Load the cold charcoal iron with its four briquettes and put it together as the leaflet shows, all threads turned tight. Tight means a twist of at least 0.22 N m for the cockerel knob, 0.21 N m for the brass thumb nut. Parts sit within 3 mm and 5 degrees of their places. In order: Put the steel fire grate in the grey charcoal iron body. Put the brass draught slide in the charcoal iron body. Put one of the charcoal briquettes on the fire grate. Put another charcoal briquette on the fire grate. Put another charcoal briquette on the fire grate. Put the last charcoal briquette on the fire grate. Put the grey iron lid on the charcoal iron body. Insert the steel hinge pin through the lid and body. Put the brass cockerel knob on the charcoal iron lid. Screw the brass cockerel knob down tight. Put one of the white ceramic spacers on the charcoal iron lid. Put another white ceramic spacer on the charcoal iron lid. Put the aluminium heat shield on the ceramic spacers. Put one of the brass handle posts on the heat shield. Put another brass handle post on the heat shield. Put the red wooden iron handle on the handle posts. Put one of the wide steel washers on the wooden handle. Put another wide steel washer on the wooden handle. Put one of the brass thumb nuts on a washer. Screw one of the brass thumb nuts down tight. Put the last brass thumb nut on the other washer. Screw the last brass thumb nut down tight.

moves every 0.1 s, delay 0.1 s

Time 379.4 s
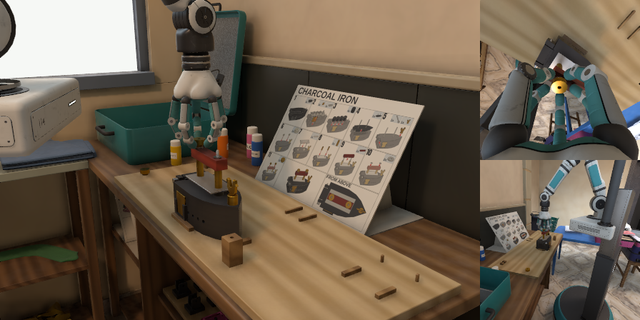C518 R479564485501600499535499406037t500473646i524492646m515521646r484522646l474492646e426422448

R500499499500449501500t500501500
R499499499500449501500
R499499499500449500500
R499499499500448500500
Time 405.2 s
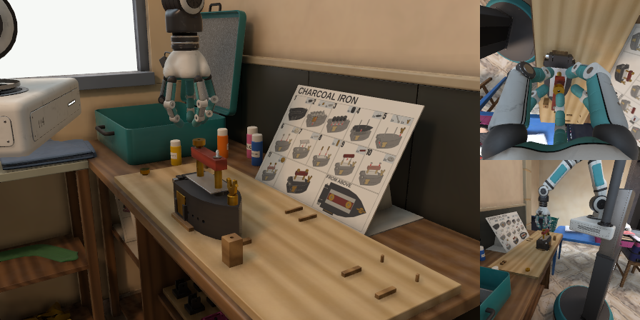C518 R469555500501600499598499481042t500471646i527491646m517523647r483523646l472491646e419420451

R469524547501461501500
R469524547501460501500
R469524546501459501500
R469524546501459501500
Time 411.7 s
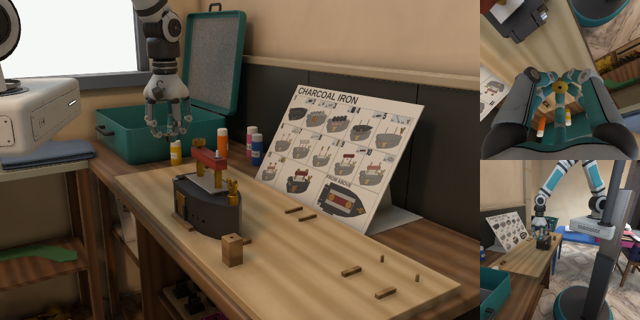C518 R460565511499600501434498575022t500481646i518495646m511516646r489515646l482494646e421424458

R527470455499468499500i489504494m493487493r505492496
R528473454499469499500
R529477452499470499500
R530484450499473499500
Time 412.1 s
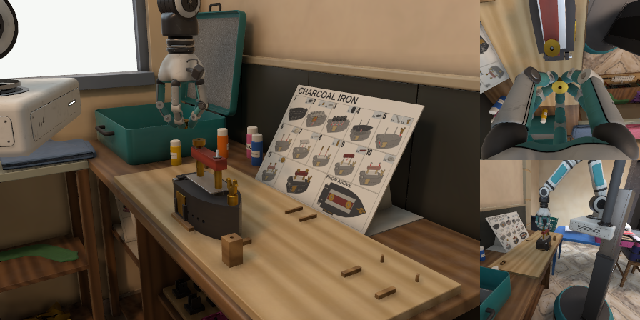C518 R473553491500600501407499537022t500481646i518494646m511516646r489516646l482494646e418418444

R531490449499475500500
R530495451499478500500
R527499455499483499500
R518504468499489499500
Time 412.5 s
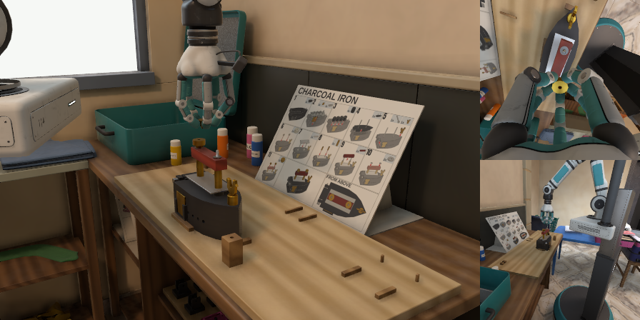C518 R485551470500600501400500505022t500481646i518494646m511516646r489516646l482494646e419418437

R510507482499493500500
R505505492
hold
Rt500509495m492487492r504493496l512506493
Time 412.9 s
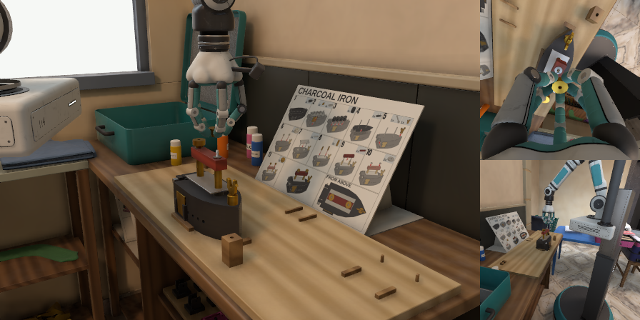C518 R488553465499600500400499499022t500481646i518494646m511516646r489516646l482494646e422418437

R499499499500500499500
hold
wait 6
R498499499
hold
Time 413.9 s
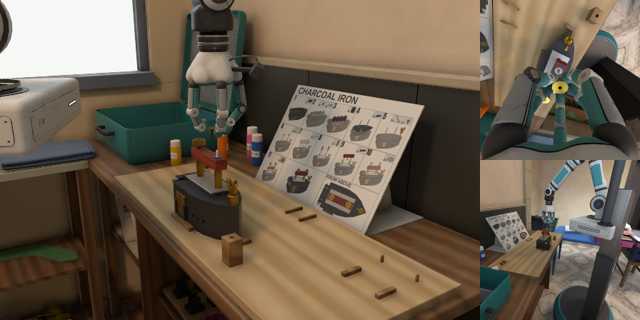C518 R488553465500600500400500499023t500481646i518494646m511516646r489516646l482495646e422418437

hold
hold
R500505499
R501511500m492486492l513504493
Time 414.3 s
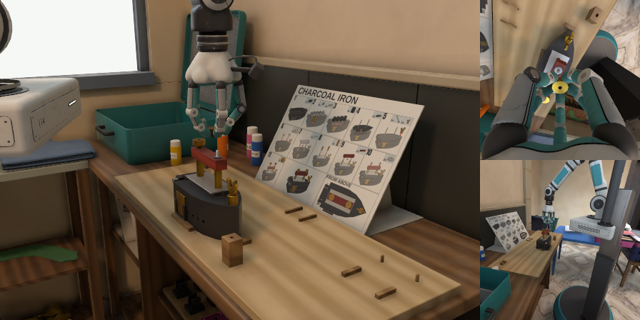C518 R488554465500600500400500499023t500481646i518494646m511516646r489516646l482495646e422418437

R501513500499501500500
R501512500
R500510500
R500508499
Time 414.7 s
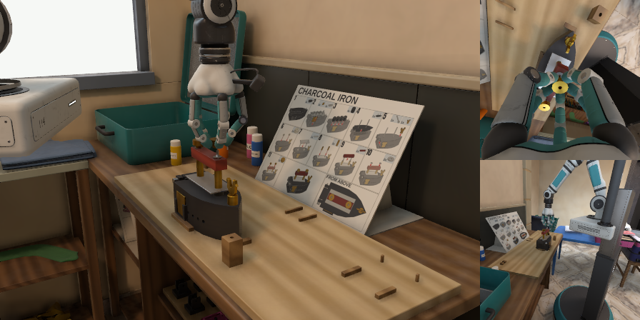C518 R489560466500600499400500500023t500481646i518494646m511516647r489516646l482495646e427420439

R499507499
R499506499
R499504499
Ri490505495m492486491r503492496
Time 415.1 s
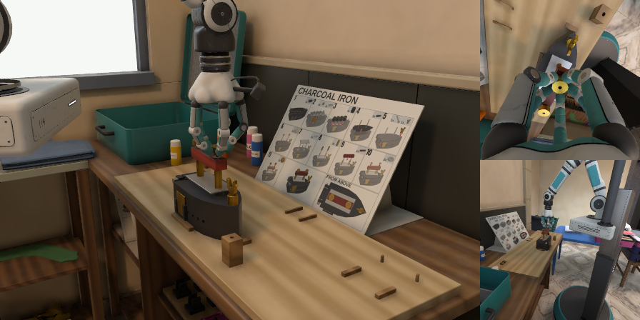C518 R489563466500600499400500500022t500481646i518494646m511516646r489516646l482494646e430422441

hold
hold
R499499499500516500500
R499499499500534499500
R499499499500543499500
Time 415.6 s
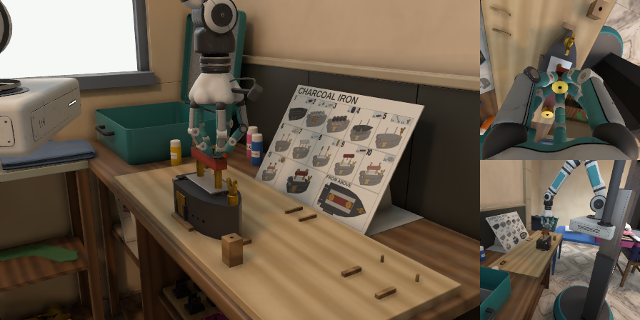C518 R489563466500600499403501525022t500481646i518494646m511515646r489516646l482494646e429421441

R499499499501548500500
R499499499501550500500
R499499499500550500500
R499499499500550500500
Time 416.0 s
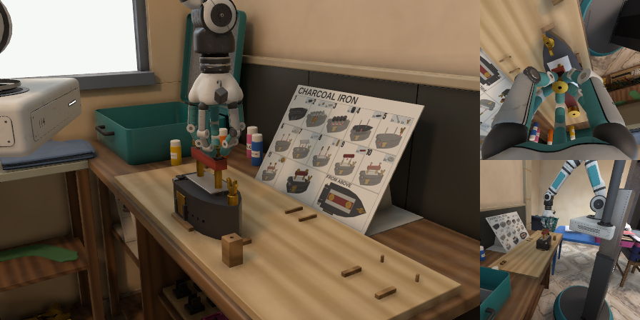C518 R489563466500600500446500584022t500481646i518494646m511515646r489516646l482495646e430421441

R499499499500550500500
R499499499500550500500
R499499499500550500500
R499499499500551499500
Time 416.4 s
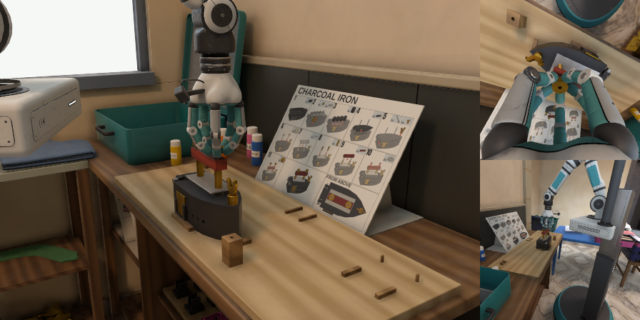C518 R489563466500600500510500600022t500481646i518494646m511515646r489516646l482495646e430422441

R499499499500551499500
R500499499500550500500
R500499499500550500500
R500499499500550499500
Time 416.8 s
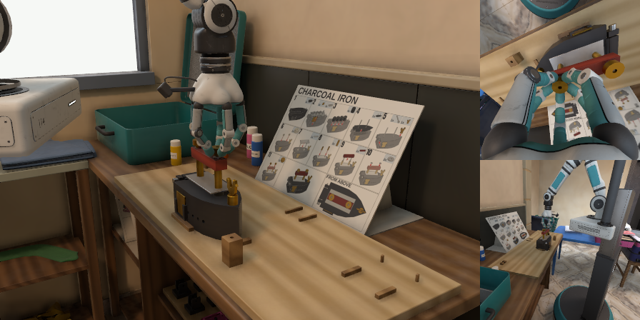C518 R489563466500600499582501557022t500481646i518494646m511515646r489516646l482494646e430422441

R499499499501550499500
R499499498501550500500
R500499498500550500500
R500499499500551500500
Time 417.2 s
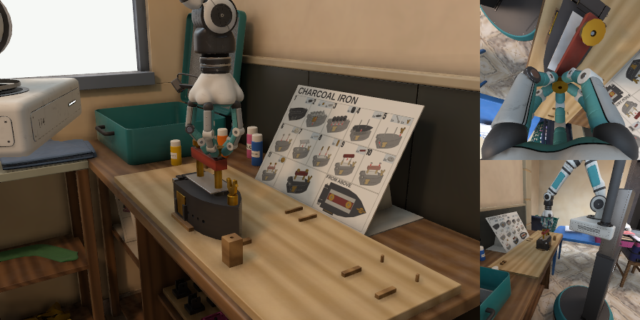C518 R489563466500600500599500484022t500481646i518494646m511515646r489516646l482494646e430422441

R499499499500551499500
R499499498500550499500
R499499498500550500500
R499499498500550500500
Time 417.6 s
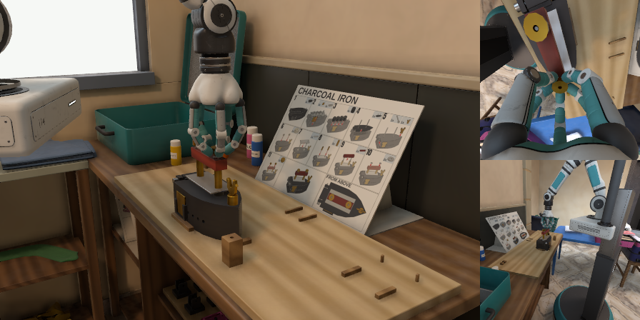C518 R489563466500600500559500419022t500481646i518494646m511515646r489516646l482494646e430422441

R499500498500550500500i490506494m491486491r504493496l513505493
R499499498500550499500
R499499498500550499500
R499500498500550500500
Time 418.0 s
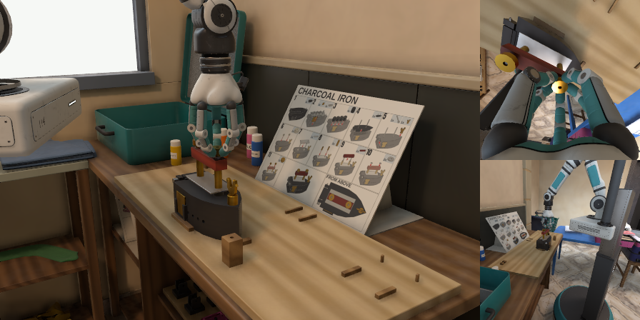C518 R489563466500600500487500401022t500480646i517494646m511515646r489516646l482495646e430422441

R499499498500551500500
R499499498500548500500
R499500499500542500500
R498499499500529500500
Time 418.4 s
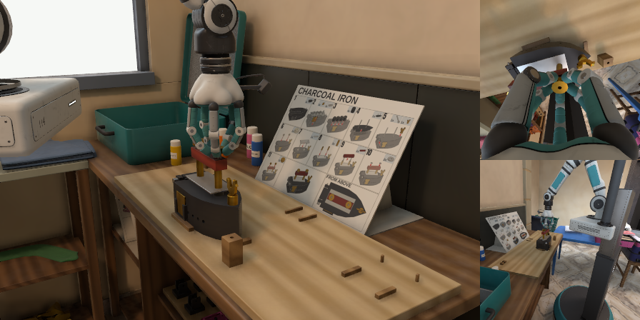C518 R489563466500600500430500429022t500481646i517494646m511515646r489516646l482495647e430422441

R498499498500513499500
hold
hold
R499500498500498500500t500507497i493504496m493490494r502495497l510503495
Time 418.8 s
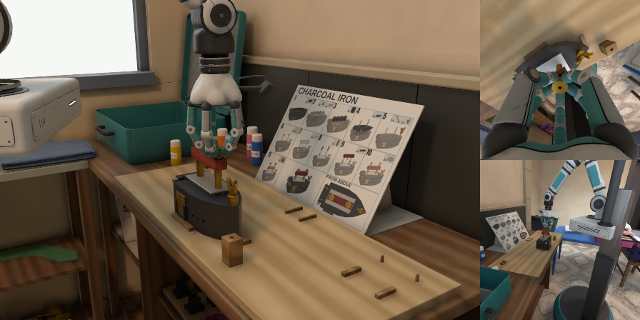C518 R489563466501600500417500443022t500481646i517494646m511515646r489516646l482495647e429421440

R499500498500497500500t500502499i498501499m498497498r501498499l503501498
R499499499500497500500t500499500i501500500m501500500r500501500l499500500
R499500499500494500500m501500500
R499500498500481500500t500499500i501500500m501500500r500501500
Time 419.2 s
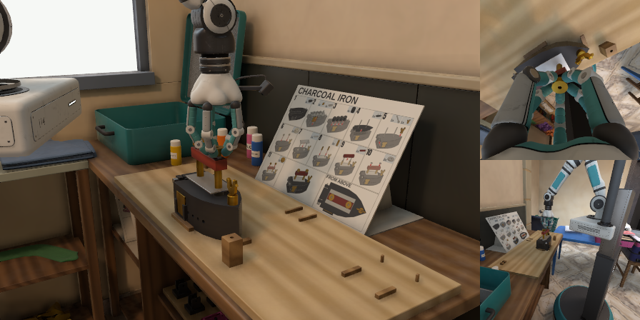C518 R489563466501600500421500439025t500479646i519494646m512517647r488517646l480494647e430422440

R499499498500467500500m501500500r499501500l499500500
R499499499500457500500t500497500i503499500m502503500r498503500l497500500
R499499499500451500500t500496500i504498500r498503500l496500499
R499499499500449500500t500497500
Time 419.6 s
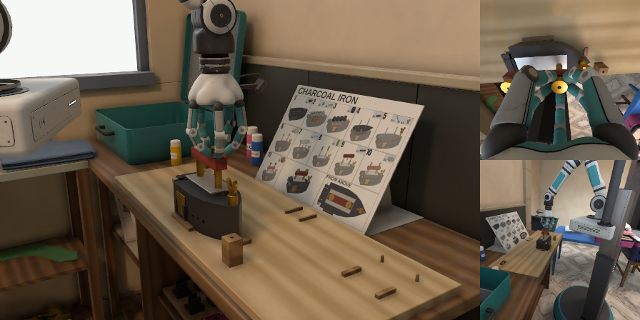C518 R489563466501600500471500404031t500476646i521493646m513519647r487519646l478493647e430422440

R499499499500449500500i503499500m502502500r499502500l497499500
R500499499500448500500r499501500
R500499499500448501500t500499500r499501500
R499499499500449501500
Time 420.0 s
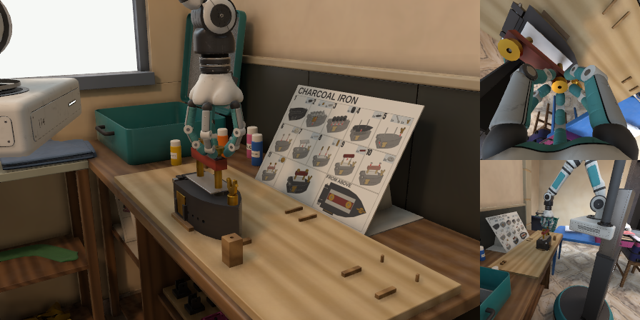C518 R489563466500600500539500408034t500475646i524492646m515520647r486521646l475493647e430422440

R499499499500449500500
R499499499500449500500r499500500
R499499499500449500500
R500500499500448500500
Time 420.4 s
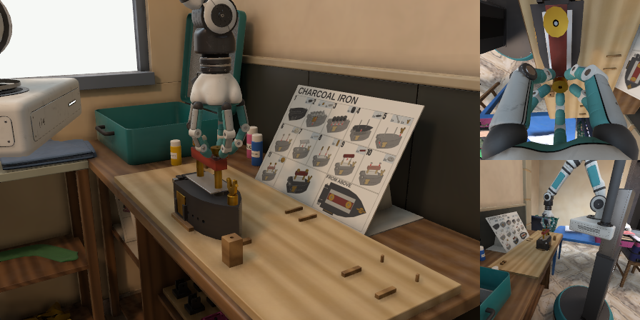C518 R489563466500600500596500471036t500474646i524492646m515521647r485521646l475493647e430422441

R500500499500448500500
R499499499500449500500
R499499499500449500500
R499499500500449500500
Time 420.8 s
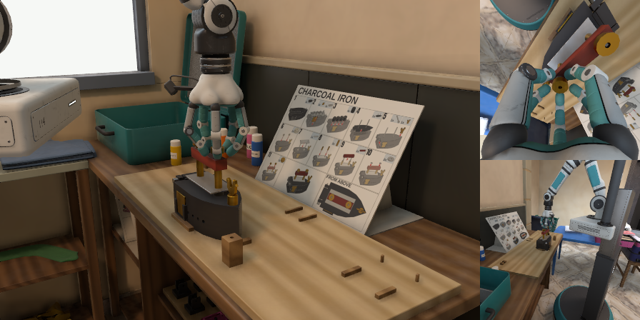C518 R489563466500600500588500548036t500474646i524492646m515521647r485521646l475492647e430422441

R499499500500449500500
R499499499500448500500
R499499499500448500500
R499499499500449500500
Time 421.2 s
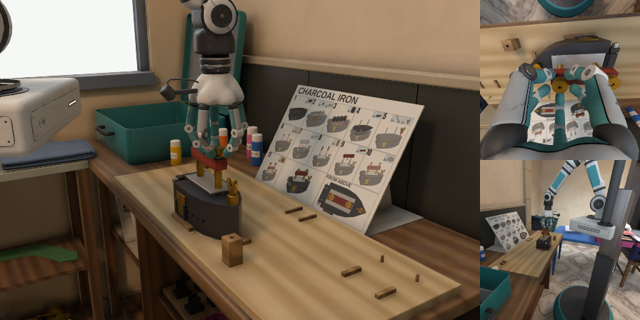C518 R489563466500600500527500596036t500474646i524492646m515521647r485521646l475492647e430422441

R499499499500449500500
R499499499500449500500
R499499499500449500500
R499499499500448500500
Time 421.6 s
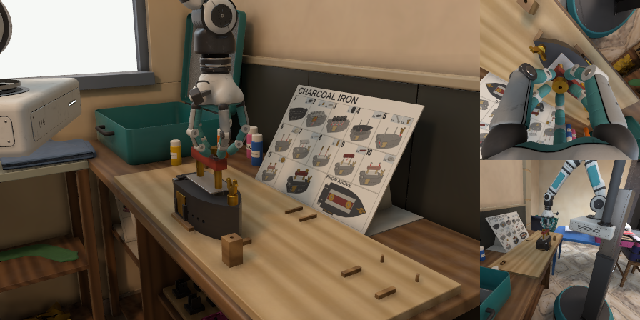C518 R489563466500600500451500587036t500474646i524492646m515521647r485521646l475492647e430422441

R499499498500448500500
R499499498500449500500
R498499499500449500500
R499499499500452500500
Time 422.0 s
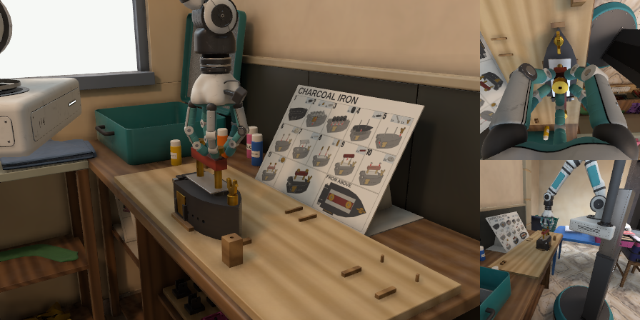C518 R489563466500600500407500536036t500474646i524492646m515521647r485521646l475492647e430422441

R499499499500457500500
R499499499500470500500
R499499499500487500500
hold
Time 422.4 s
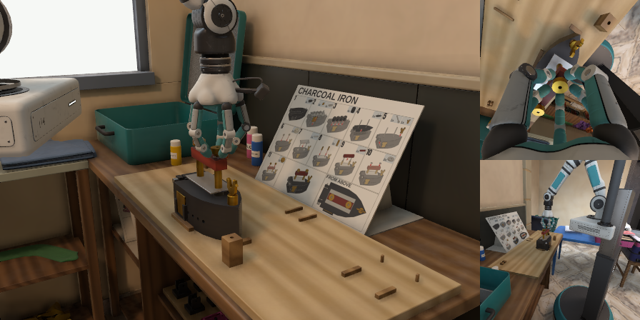C518 R489563466500600500401500483036t500474646i524492646m515521647r485521646l475493647e430422441

hold
R499500498500502500500t500502500i498500500m499498500r501499500l502500500
Rt500504500i495501500m497496500r503497500l505501500
R499499499500503500500t500504500
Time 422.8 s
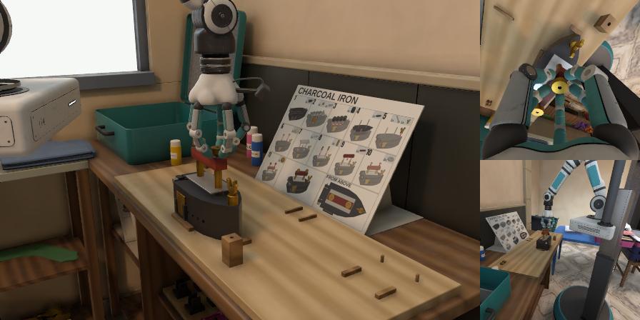C518 R489563466500600499401500484034t500475646i523492647m515520647r485521646l476492647e430422441

R499499499500503499500t500504500i495502500m497496500r503496500l505501500
R499499499500502499500t500504500i495502500m497496500r502496500l505502500
R499499499500505500500t500504500i495502500m497496500r502496500l501500500
R499499499500519500500t500501500i500500499m499499499r503496500
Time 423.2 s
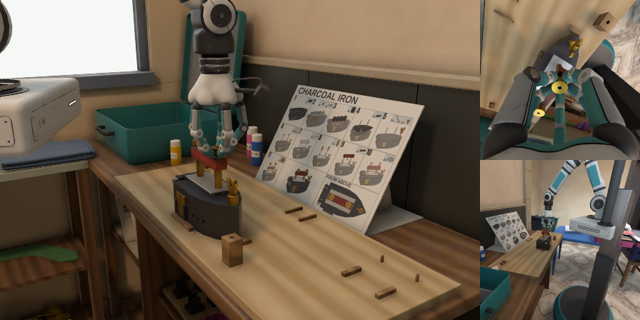C518 R489563466500600499401500489024t500480647i519494648m512516648r488516647l480494648e430422441

R499500499500533500500t500502498i495502497m497496497r502497498l506501497
R499500499501543500500t500505497i491503495m494493495r504494496l511503495
R500499499501549500500t500509496i487505493m491490493r506491493l515504493
R500499499500551499500i487504493m491490493r506490494
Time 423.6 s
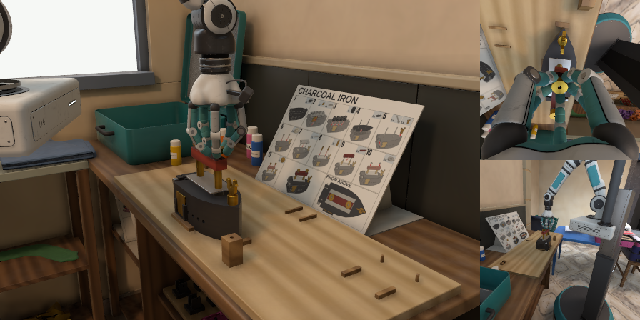C518 R489564466500600500408500540022t500480646i518494647m512515647r489515646l481494647e430422441

R499499499500551499500t500508496
R499499499500551500500m491490493
R500499499500551500500
R500499499500552500500
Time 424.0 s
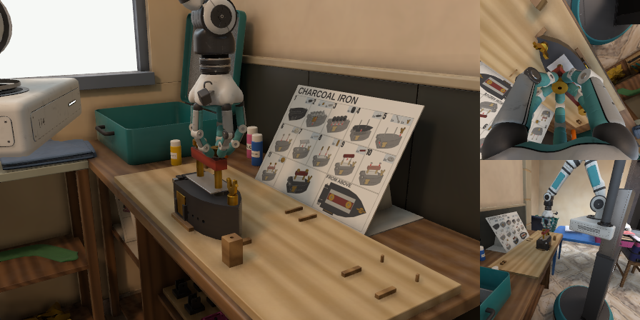C518 R489564466500600499463501593021t500481646i518495646m512515646r489515646l481494647e430422441

R499499499500552500500
R499499498500551500500
R500499498500551499500
R499499498500551499500
